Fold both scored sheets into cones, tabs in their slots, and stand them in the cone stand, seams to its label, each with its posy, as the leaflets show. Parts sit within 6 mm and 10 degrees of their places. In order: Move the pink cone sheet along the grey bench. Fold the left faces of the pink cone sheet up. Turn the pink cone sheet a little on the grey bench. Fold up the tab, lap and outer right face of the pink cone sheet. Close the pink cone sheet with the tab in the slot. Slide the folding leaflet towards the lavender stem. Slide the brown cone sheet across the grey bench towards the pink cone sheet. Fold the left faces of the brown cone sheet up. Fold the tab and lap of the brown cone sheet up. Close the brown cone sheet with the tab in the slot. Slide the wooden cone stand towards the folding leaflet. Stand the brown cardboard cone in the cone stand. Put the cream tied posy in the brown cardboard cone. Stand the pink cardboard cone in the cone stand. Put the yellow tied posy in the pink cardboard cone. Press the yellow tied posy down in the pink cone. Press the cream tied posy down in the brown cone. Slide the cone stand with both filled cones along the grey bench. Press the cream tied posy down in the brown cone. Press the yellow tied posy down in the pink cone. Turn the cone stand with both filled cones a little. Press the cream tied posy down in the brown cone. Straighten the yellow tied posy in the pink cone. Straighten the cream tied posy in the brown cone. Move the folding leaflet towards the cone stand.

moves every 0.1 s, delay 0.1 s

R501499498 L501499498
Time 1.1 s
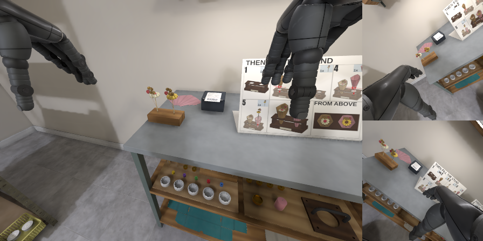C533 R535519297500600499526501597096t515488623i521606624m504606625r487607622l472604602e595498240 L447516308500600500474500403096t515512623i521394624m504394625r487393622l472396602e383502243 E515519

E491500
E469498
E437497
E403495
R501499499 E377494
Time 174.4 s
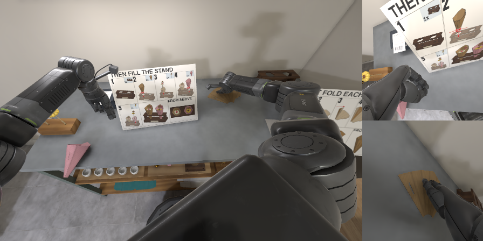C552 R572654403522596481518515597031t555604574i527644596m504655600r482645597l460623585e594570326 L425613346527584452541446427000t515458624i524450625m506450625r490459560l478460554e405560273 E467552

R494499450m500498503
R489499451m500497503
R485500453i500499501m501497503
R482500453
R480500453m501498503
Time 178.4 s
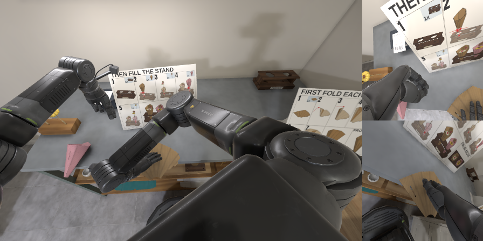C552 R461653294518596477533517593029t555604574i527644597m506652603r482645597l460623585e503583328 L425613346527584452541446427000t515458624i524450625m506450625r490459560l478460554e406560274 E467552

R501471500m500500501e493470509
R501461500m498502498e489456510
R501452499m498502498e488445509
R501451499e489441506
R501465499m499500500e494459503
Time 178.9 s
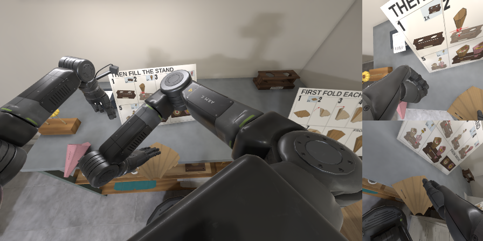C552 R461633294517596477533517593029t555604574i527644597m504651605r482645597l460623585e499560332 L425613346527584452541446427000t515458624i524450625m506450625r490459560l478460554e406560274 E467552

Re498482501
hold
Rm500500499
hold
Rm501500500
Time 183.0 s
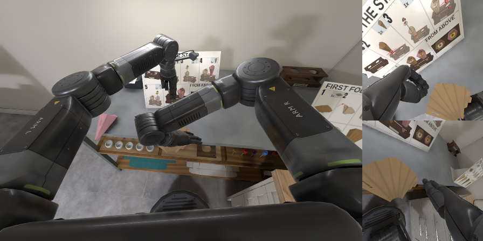C554 R500629306502596471577517562028t555604574i527644597m504650606r482645597l460623585e552555318 L497613369498584446497446416000t515458624i524450625m506450625r490459560l478460554e442559317 E499554

hold
hold
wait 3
Rt503498501i500498502
Rt519481511i499490510m500500499r500491508l500498502
Rt521453530i499482517m501485511r502452523l501482513
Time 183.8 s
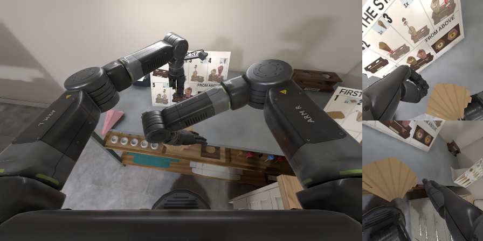C554 R502629306502596470578517560029t558602575i527642598m504650606r482644598l460623585e553555317 L500613369497584446495446416000t515458624i524450625m506450625r490459560l478460554e444559318 E500554

Rt499425543i498469522m502468516r506410505l511440515
Rt456411539i498476516m502464515r507412465l518422484
Rt442430520i498482509r505449447l514442461
Rt460461504i499492504m500487502r502486463l511479462
Rt484482497l504498486
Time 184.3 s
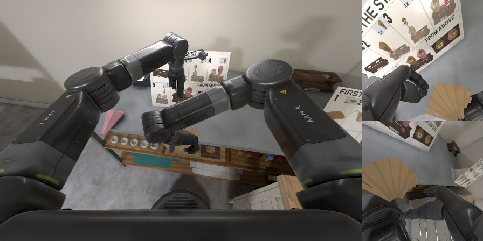C554 R502629306502596470578517560096t528499626i524608623m506611625r490541573l477540569e553555317 L500613369497584446495446416000t515458624i524450625m506450625r490459560l478460554e444559318 E500554

Rt491493498l501500495
Lt502497500i500499500
Lt519490497i505478504m501496502r500502503l501500501
Lt539477487i507446499m502462507r499501526l501502510
Lt544464473i505424481m501422497r496470556l496490538
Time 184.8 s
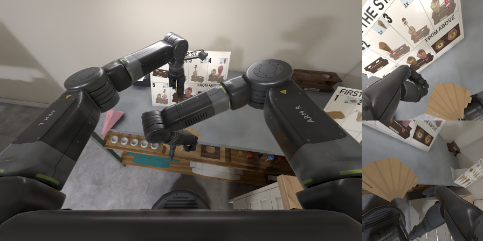C554 R502629306502596471578517560096t515488623i524606624m506606625r490540566l479539560e553555317 L500613369497584446495446416000t527453623i527436629m506447627r490460563l479460555e444559318 E500554

Lt528457462i498435471m498412477r492415546l486453547
Lt505460462i498461473m496439471r493398508l479419519
Lt496475475i497485485r496428480l485430492
Lt493489489i499496496m499494493l492468485
Lt496501504i499505506m500517513r501500499l498494495
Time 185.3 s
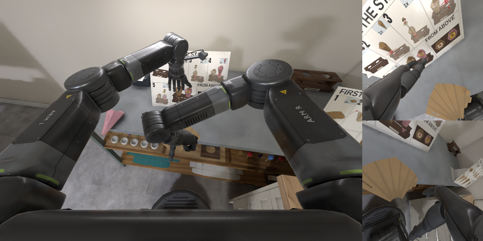C554 R502629306502596470578517560096t515488623i524606624m506606625r490540566l479539560e553555317 L500613369497584446495446416030t562399575i528359599m504349605r482358601l460383591e444559318 E500554

Lt493510514i501513512m500571520r503543521l500513508
Lt486517518i502523518m501604486r506591505l511556512
Lt478518513i502524515m501585448r507595459l519578482
Lt480513507m501537442r505557441l516560456
Lt488506501i500510504l511523459
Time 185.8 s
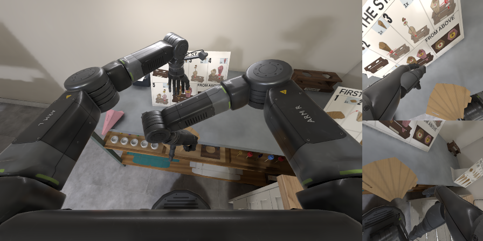C554 R502629306502596470578517560096t515488623i524606624m506606625r490540566l479539560e553555317 L500613369497584446495446416000t540416594i529384619m505460583r489460587l472455588e444559318 E500554

Lt496503500r500500487l503501479
Lt500503501m500499497r500499494l501499493
R499499501500499501500t500505501i500492501m500495500 L497500496500499499500t500502501
R498500506499497502500 L491503488501495495500m500500499
R497501510498495504500t500506501i500493500m500495500 L484507479501492491500t500501500
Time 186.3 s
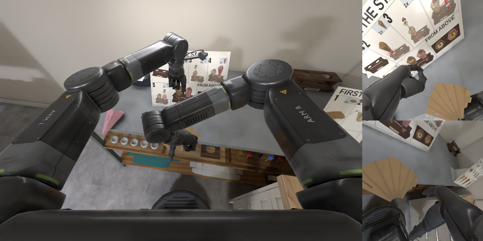C554 R501630306501595470577518561096t515490623i523601625m506604625r490540566l479539560e554555317 L499613368498584446495446416000t533421595i529390621m505459564r490463559l478462555e439561318 E500554

R497503511498493506500t500505501i500495500m500495500 L479509473501490488500
R498505509498492507500i500494500m500495500 L477510472501489487500
R501506506498493507500i500494500m500495500 L477510471501489487500
R503506505498493507500i500494500m500495500 L478510470500489487500
R503505505499493508500i500494500m500495500 L479510470500489488500
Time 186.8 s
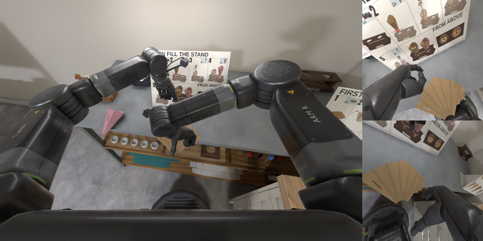C554 R501632311495594466567528569083t515496625i523591625m506596625r490540566l479539560e561556317 L489618355525583450500448414000t533422595i529390621m505460564r490463559l478462555e411572308 E500554

R503505507499493508500t500497499i500494500m500495500 L479510471500489488500
R502504508499493508500t500494499i500494500m500495500 L478510471501489487500e456512465
R501503510499493507500i500494500m500495500 L478510471501489487500
R500503514500493507500i500495500m500495500 L478511470500489487500
R500503518499492506500i500495500m500495500 L478511470500489487500
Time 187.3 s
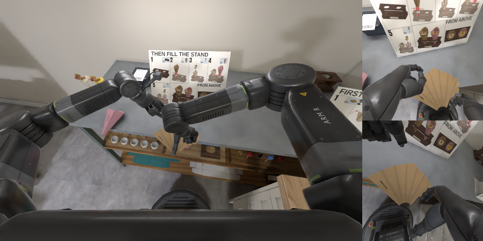C554 R501635316487592463553537576078t515492624i523581625m506588625r490540566l479539560e570557316 L479623341552575459505449414000t533422595i529390621m505460564r490463559l478462555e389578290 E500554

R498502522499492505500i500495500m500495500 L479511471501489488500
R497501525498492503500i500495500m500495500 L479511471501489488500
R495501528498492502500i500496500m500495500e496498501 L479512470501489487500
R493500529498492501500i500496500m500495500e490497502 L479512470501488487500
R492499528498493500500i500496500m500495500 L480512471501488487500
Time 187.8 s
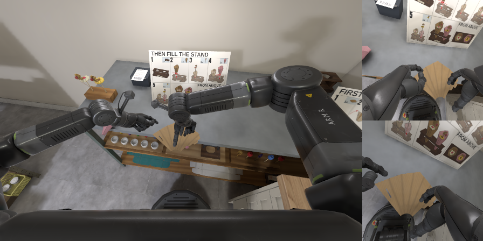C554 R499636329487590458539543581071t515491624i523574625m506580625r490540566l479539560e570557316 L468629327574561473511448415000t533422595i529390621m505460564r491463559l478462555e373577267 E500554

R490497527498493500500i500496500m500495500 L481513470501489487500
R489497526498493500500i500496500m500495500 L484516470501489488500
R487495525498494501500i500496500m500495500 L489519472501489488500
R486494523498495501500i500496500m500495500 L499524478501489487500
R485495521498495502500i500496500m500495500 L509527484501489487500
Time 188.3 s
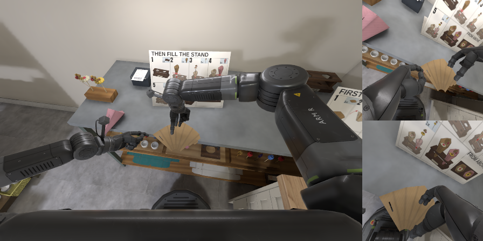C554 R494635342492588453529547583064t515491624i523568625m506572625r490540566l479539560e561558317 L461637314590543490516447417000t533422595i529390621m505460564r490463559l478462555e367574251 E500554

R485496519498495502500i500496500m500495500 L517526491501490488500
R486497516498495502500i500496500m500495500 L519523496501491490500
R487499513499496503500i500496500m500495500 L517518499501492492500
R488503509499496503500i500496500m500495500 L513513499501493494500
R489506504498495504500i500496500m500495500 L507507499
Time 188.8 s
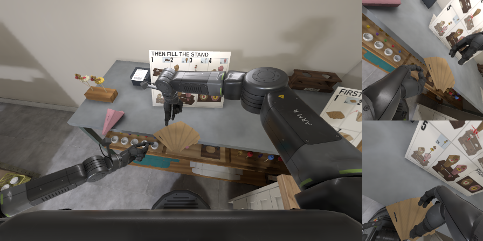C554 R486634351493586449520551584057t515491624i523562625m506564625r490540566l479539560e552561317 L468648312597526505519445419000t533422595i529390621m505460564r491463559l478462555e375592240 E500554

R492508500498495504500i500496500m500495500
R495508499499496503500i500495500m500495500 L500499500500500500500
R498507498499497502500i500495500m500495500 L501499500
R499504499i500495500m500495500
Ri500495500m500495500
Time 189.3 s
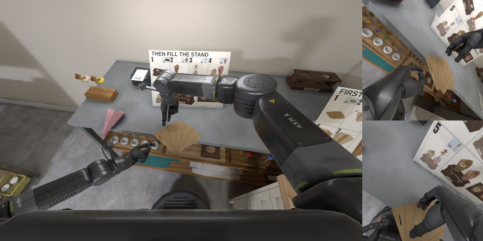C554 R483638352493584446512554583049t515491624i523555625m506556625r490540566l479539560e549564316 L469650312597524507520444419000t533422595i529390621m505460564r490463559l478462555e375594240 E500554

R501499499m500495500
Rt500511502i499496498m500497498r500500499l500500499
Rt500502501i500499500m500499500r500501500
Rt500504500m500499501
Rt500501499m500500501
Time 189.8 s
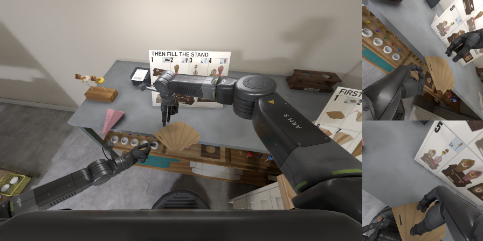C554 R483638352493584446512554583040t515496625i523550625m506551625r490540566l479539559e549564316 L469649312597524507520444419000t533422595i529390621m505460564r491463559l478462555e375594240 E500554

L502499500
R502498499t500503500
Rt500504500r500499500 L502499499
Rt500504500
Rt500504500
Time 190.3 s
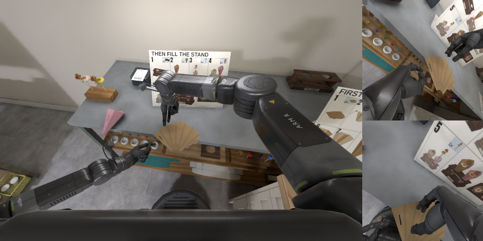C554 R483638352493584446512554583035t515501625i524550626m506551625r490540566l478539559e550564316 L469649312597524507520444419000t533422595i529390621m505460564r491463559l478462555e376594240 E500554

Rt500505500
Rt500507500
Rt500508500
Rt500511500
Rt500513500
Rt500512500
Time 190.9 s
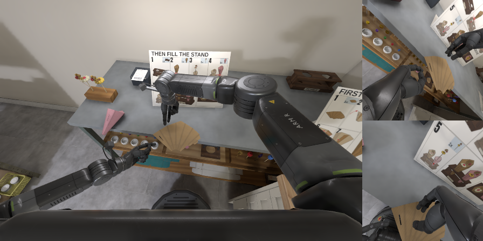C554 R483638352493584446512554583022t515514625i524550626m506551625r490540566l478539559e550564316 L469649312597524507520444419000t533422595i529390621m505460564r490463559l478462555e376594240 E500554

Rt500511500
Rt500509500
Rt500511500i500501500m500502500
Rt500503500i500514500m500514500
Ri500512500
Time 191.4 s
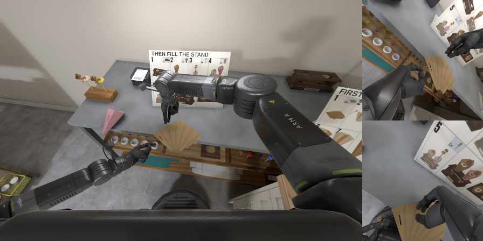C554 R483638352493584446512554583006t515531625i524551626m506552625r490540566l478539559e550564316 L469649312597524507520444419000t533422595i529390621m505460564r491463559l478462555e376594240 E500554

Ri500511500
hold
hold
Rt500502500i500498500m500499500
Rt500507500i500494500m500495500
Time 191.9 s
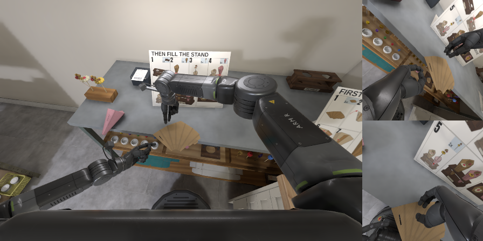C554 R483638352493584446512554583019t515530625i524564626m506564625r490540566l478539559e550564316 L469649312597524507520444419000t533422595i529390621m505460564r491463559l478462555e376594240 E500554

Ri500494500
Rt500506500i500493500m500495500
Rt500506500i500493500m500495500
Rt500505500i500493500m500495500
Rt500506500m500495500
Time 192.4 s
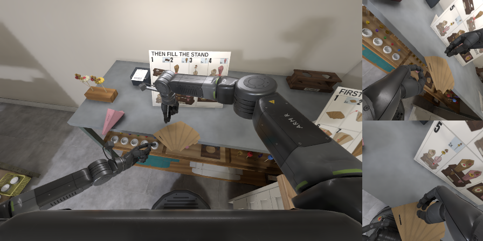C554 R483638352493584446512554583000t515540625i524553626m506556626r490540566l478539559e550564316 L469649312597524507520444419000t533422595i529390621m505460564r491463559l478462555e376594240 E500554

Ri500497499m500495500
Rt500506498i499496498m500498499
Rt501517493i498491496m500494496r500501498l500500499
Rt502520491i497490496m500492495r500500497l501500497
Rt501512496i498493498m500495498r500500497l501501497
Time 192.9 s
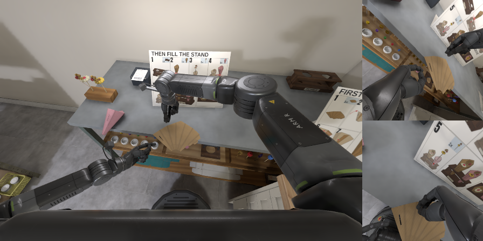C554 R483638352493584446512554583000t515545624i524550625m506552624r490540565l479539558e550564316 L469649312597524507520444419000t533422595i529390621m505460564r491463559l478462555e376594240 E500554

R501502499t500502499i499498499m499500500r500500497 L502500501
R501513497m499500500r500500497l500500498e499513497 L506502509
R501524495t501501499i499499499m500501500r500500497l500500498e498524494 L509503516
R500527495t501504499m501500500r500501498e497528492 L512502515
R500524496e495524493 L513501510
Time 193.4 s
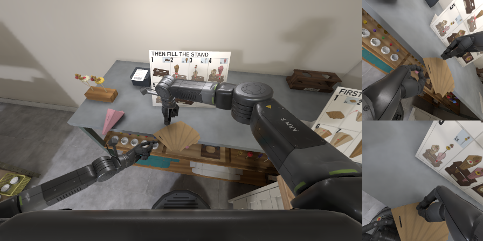C554 R483646350493584446512555583000t514542624i523549625m506553625r490540560l479540554e549572314 L472651317597524507520444419000t533422595i529390621m505460564r491463559l478462555e378597244 E500554

R500520497m500499500e496519493 L512499507
R501515498t501504498i501500500l500500501e496511496 L510497505
R501509498i501501500r499500501 L506494502
L502492500
Rr500500501 L500490500
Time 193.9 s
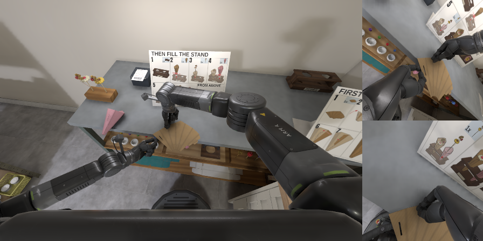C554 R482651351493585447512553584000t514540625i523546624m506548623r490541561l478540555e547576313 L476649319597524507520444419000t533422595i529390621m505460564r491463559l478462555e380600246 E500554

L500489500i500501501
L502488501e496493505
L503488503i500500501e496494506
Rt501506498i502505501r500500499 L504489505e499497506
Rm500505502 L505490506i501500500e501500505
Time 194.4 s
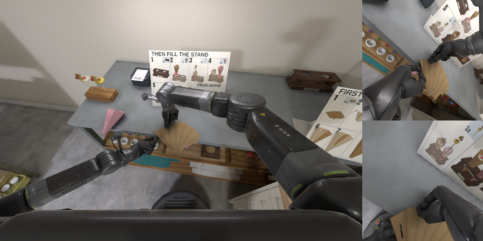C554 R482651351493585447512553584000t513539625i523545624m506548623r490541561l478540555e547576313 L476644320597524507520444419000t533422595i527390622m505460564r490463559l478462555e379598248 E500554

L507491507i502499499e502502506
L509492508e504504507
Rt501506498 L510495509i503500499e506506508
Ri502505501 L510498508500501500500i502501500e506506508
Ri502506501 L507499506
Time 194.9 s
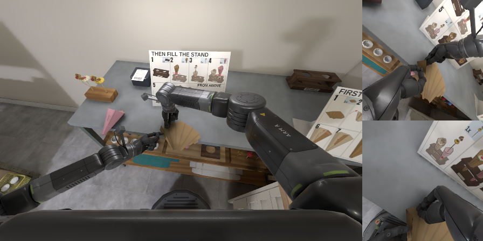C554 R482651351493585447512553584000t513539624i523545624m506548622r490541560l478540555e548576313 L480641324597524507520444419000t533422595i528390621m505460564r491463559l478462555e381600251 E500554

L502499502
Rt501505498 L496499496
L492499492
L489502490
R502505496 L487505489
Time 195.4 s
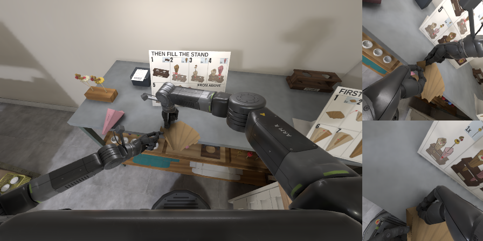C554 R482651351493585447512553584000t513539624i523545624m506548622r490541560l478540555e547576313 L478641322597524507520444419000t533422595i530391621m505460564r491463559l478462555e379597249 E500554

R503497498 L487509489i499499500
R507490499 L489512489
R523489497 L498519490i499500500
R534493494 L508522491
R527502495 L515517496
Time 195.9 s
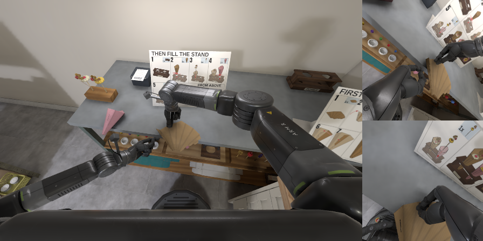C554 R490648349493584446512554583000t513541623i524548625m506553625r490541560l478540555e557575314 L475649317597524506519444419000t533422595i529390621m505460564r491463559l478462555e379598245 E500554

R512508497 L516508501
R501511499i501503500 L512502503
R499510500 L508500503
R499508498m500502501 L510498503
L513495503
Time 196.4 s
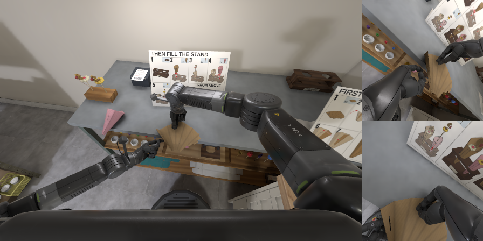C554 R492651350493584447512554584000t513539624i523546624m505548623r490541560l478540555e558576314 L480651318597524507519444419000t533422595i529390621m505460564r491463559l478462555e383603246 E500554

Ri502505501 L510492503
Ri502505501 L505491502
Ri502505501 L501490501
L501489500
L503488501
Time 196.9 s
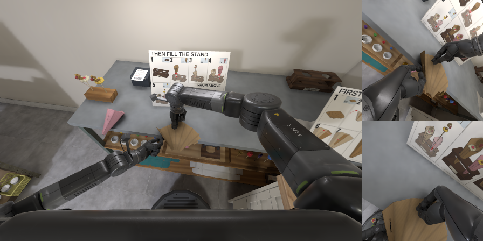C554 R492651350493585447512553584000t513539624i523545624m505548622r490541560l478540555e558576314 L483647319597524507519444419000t533422595i528390621m505460564r491463559l478462555e384604246 E500554

Ri502506501m500505502 L504489501
Ri502506501 L503492501
Ri502506501 L501498501
Ri502506501 L498507500
Ri502506501 L493514498i502501501
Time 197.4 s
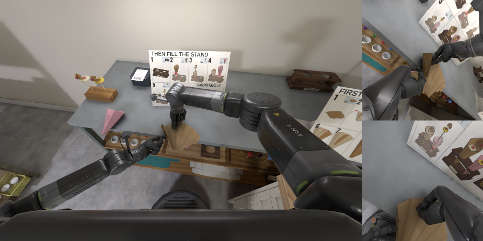C554 R492651350493585447512553584000t513539624i523545624m505548622r490541560l478540555e558576314 L483645319597524507519444419000t533422595i528390621m505460564r491463559l478462555e384604246 E500554

Ri502506501 L487513497
Ri502506501 L484507498
Ri502506501 L488503499i499500500
Ri502506501
Rt502504498i502506501m500506502
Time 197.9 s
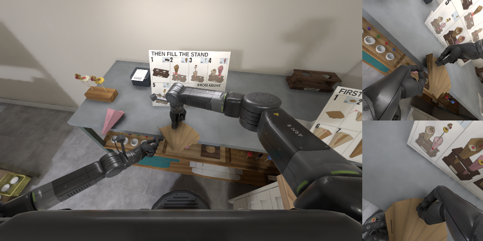C554 R492651350493585447512553584000t513539624i523545624m505548622r490541560l478540555e558576314 L478649318597524507519444419000t533422595i529390622m505460564r491463559l478462555e381601245 E500554

Ri502506501
hold
Rt501504499
hold
L501500501
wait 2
R501505497 L500498501
R501498498 L495492501
R501490501e501492502 L489486502
R501489511i502505501m500504502 L486486507
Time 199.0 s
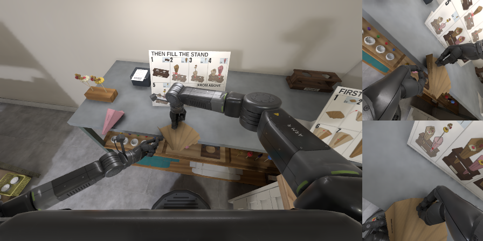C554 R492650349493584446512554583000t513540623i524547625m505551623r490541560l478540555e558575314 L476647319597524507519444419000t533422595i529390622m505460564r491463559l478462555e379598246 E500554

R502493520i502504500m501500501 L488491512
R501502515 L492496515
R501508506t503517493i499496497m500492496 L495498516
R501511500t504523489i498493495m499490494r500501498l500501498 L499499513
R501510499t503514495i499498498m500495497r500501497l501501498 L502499509
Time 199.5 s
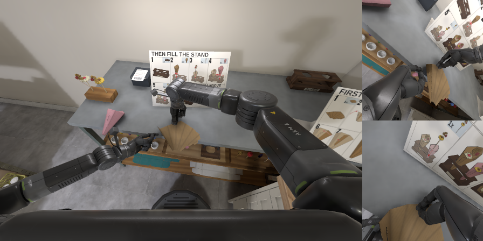C554 R493650355493584446512555583000t514543622i524546624m506551624r490541560l478540555e554576313 L472645325597524506519444419000t533422595i529390622m505460564r491463559l478462555e377593252 E500554

Rt502503499i500503500m500501501l501501498 L507500506e503503508
R502506497t501498501i500505502m501505503r500501497l500501498 L510500504e505506505
Rt501499500r499501499l500500499 L511496503e505507503
R502507497m500504502r499500501l500499501 L510492503e504505501
Rm500504502r500499503 L511489503e504505501
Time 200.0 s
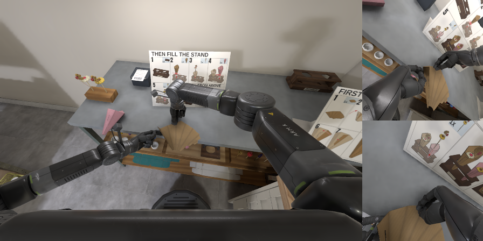C554 R492651356493584447512554584000t514542622i524547624m506549623r490542557l478541552e554576314 L475644328597524507519444419000t533422595i528390622m505460564r491463559l478462555e379596255 E500554

Rt501501500l500499502 L514489503i501499499e505506503
Ri502505502r500500502 L517491504
Rt501500500 L520493504
Rt501500499 L523495505
Rm500505502 L522495506
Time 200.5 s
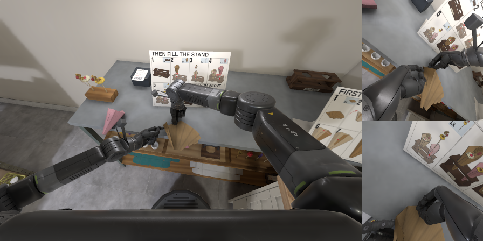C554 R492651356493584447512554584000t514541623i524547624m505549623r490542560l478540554e554576314 L482640330597524507520445419000t533422595i529390621m505460564r491463559l478462555e383601257 E500554

L519497505
Ri503506502 L516499504
L513501503
L509502502
L506502501
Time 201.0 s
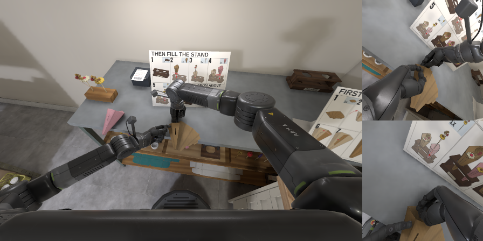C554 R492651356493584447511554584000t514541622i524546624m505549623r490542560l478540554e554576314 L489639332597524507519444419000t533422595i529389621m505460564r491463559l478462555e389606259 E500554

Ri503507502 L502500500
Rt501500500m499506503 L497498498i500501501
L491496497
L487497496
L484499495
